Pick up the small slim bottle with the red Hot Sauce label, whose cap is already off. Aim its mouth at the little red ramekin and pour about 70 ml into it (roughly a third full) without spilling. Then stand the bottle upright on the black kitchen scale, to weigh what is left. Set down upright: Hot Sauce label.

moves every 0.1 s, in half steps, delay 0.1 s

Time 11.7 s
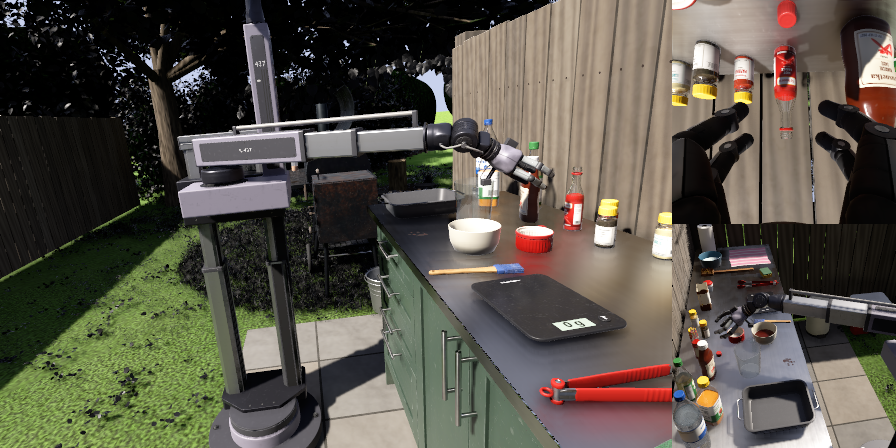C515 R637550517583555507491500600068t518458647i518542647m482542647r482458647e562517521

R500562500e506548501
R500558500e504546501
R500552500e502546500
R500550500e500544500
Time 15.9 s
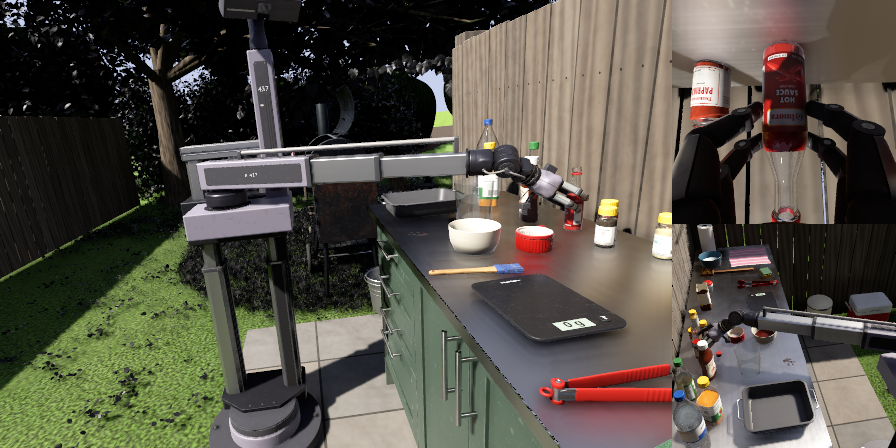C515 R666568520584555507491500600036t519475646i518527646m482526646r482475646e591534522

Rm500483495
hold
hold
R500496500
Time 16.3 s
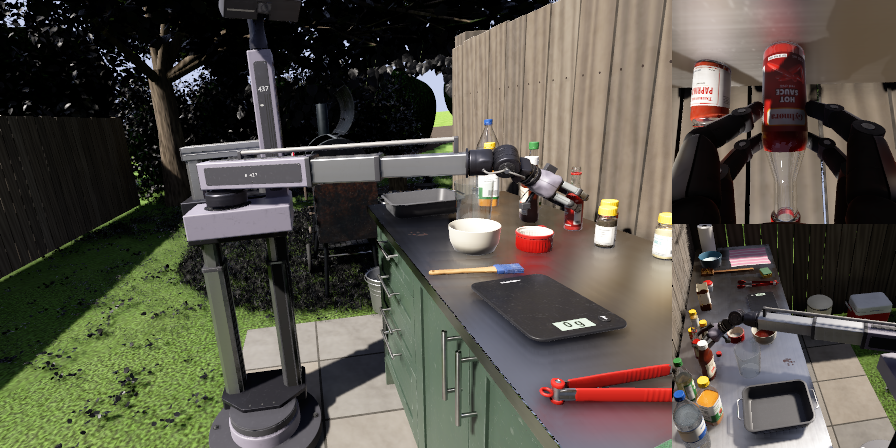C515 R666568520584555507491500600036t519475646i518527646m482525646r482475646e591534522

R500482500e500482500
R500464500e500466500
R500450500t500514495i500479493m500481494r500519494e498456502
R500446500t500516495i500476492m500478493r500522493e498454502
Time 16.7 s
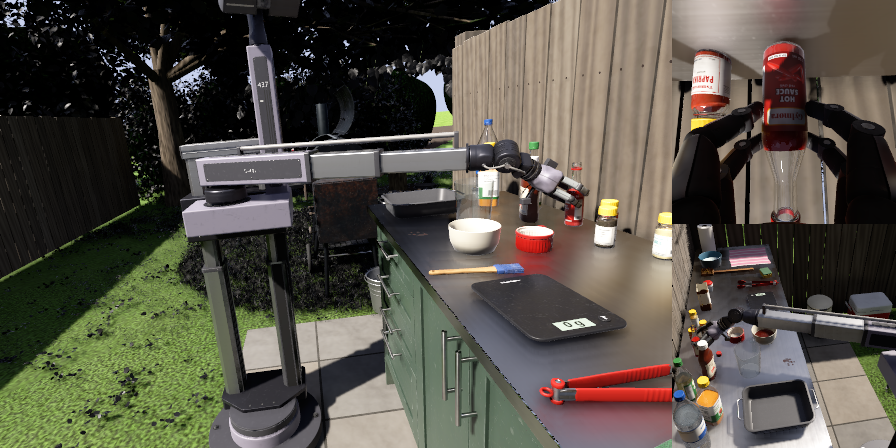C515 R666563520584554507491500600036t519475646i518527646m482525646r482475646e591531522

R500454500t500518494i500474491m500476492r500524492e500454500
R498468500e500468500
hold
Rt499517494
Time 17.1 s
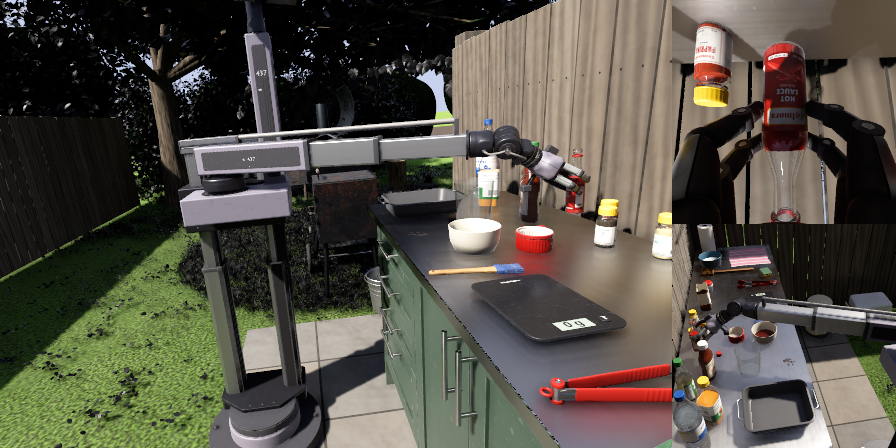C515 R666555520584555507491500600036t519475646i518527646m482525646r482476646e591521522

hold
hold
R496502499508504502500
R493506497513508505500
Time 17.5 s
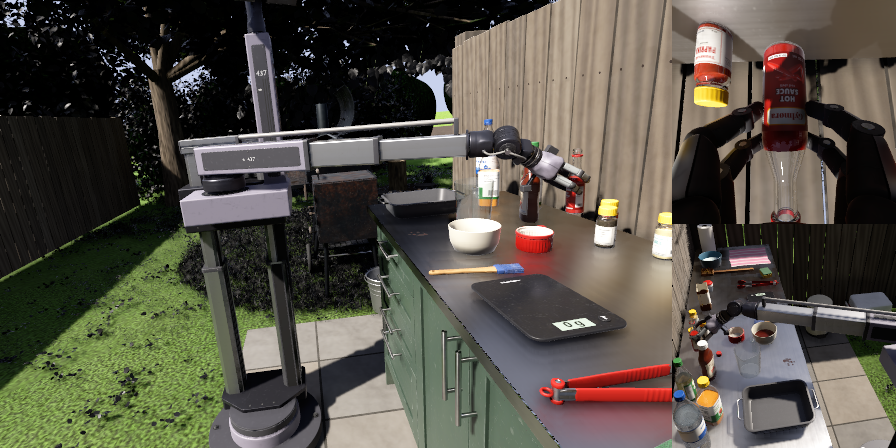C515 R666555520583555507492500600036t519475646i518527646m482525646r482476646e591522522

R487508493519510506500
R481510492523512508500
R477510492527516509500
R477510494529518510500
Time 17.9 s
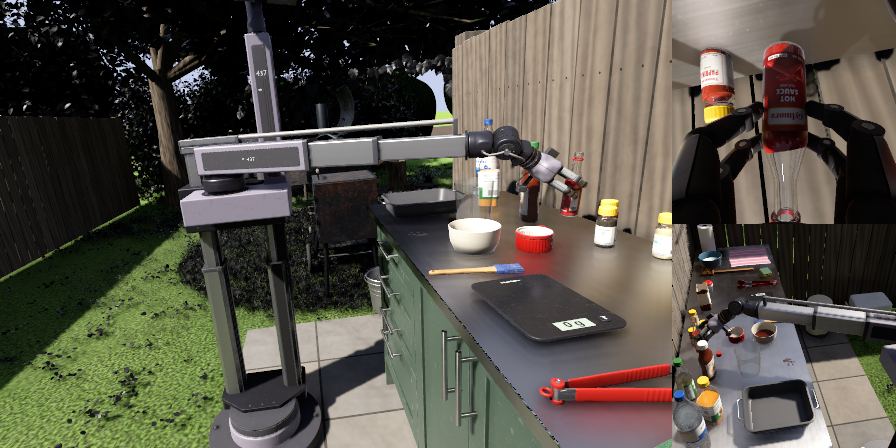C515 R663558518581558509502482598036t519475646i518527646m482525646r482476646e589522520

R477508494531518508500
R477508494533516508500
R477506494533516508500
R479506494531516508500
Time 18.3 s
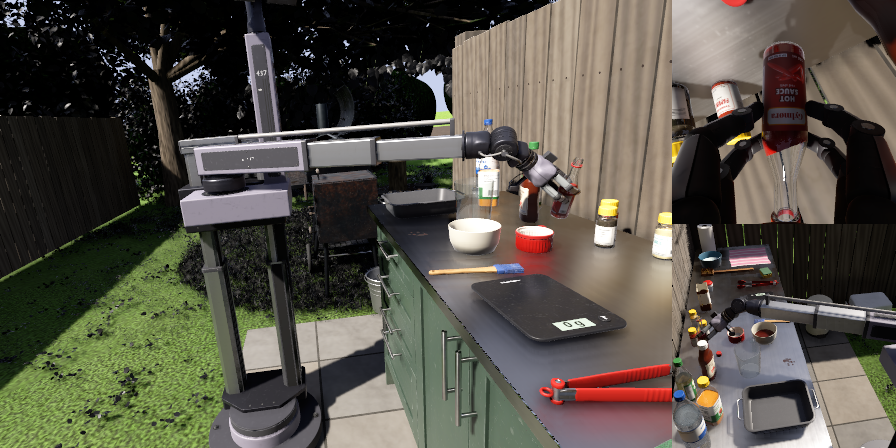C515 R658559517578561513516461591036t519475646i518527646m482525646r482476646e586522517

R481504494531518508500
R481502494533518508500
R479502492533516508500
R479502492533516508500
